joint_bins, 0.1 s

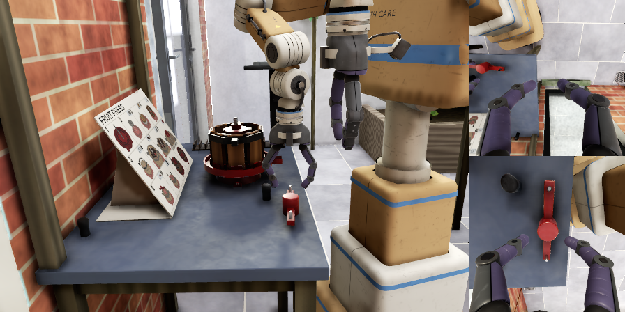R joints 88 -9 -117 94 -64 -5 35, 286 -32 83, 0 0 -100, -93 38 0, 54, tips 0 -35 146, 0 35 146. L joints 124 36 -115 129 -70 19 76, 310 247 275, 0 0 -100, 24 97 0, 31, tips 0 24 146, 0 -24 146. Torso joints 591. Base. Camera 602 753 441, -22 -92 -32, -97 25 -5

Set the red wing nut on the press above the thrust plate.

124 127 125 123 131 126 124 108 128 128 128 128 128 128 128 128 128 128 128 128 128 64 128 128 128 128 128 128 128 128 128 128
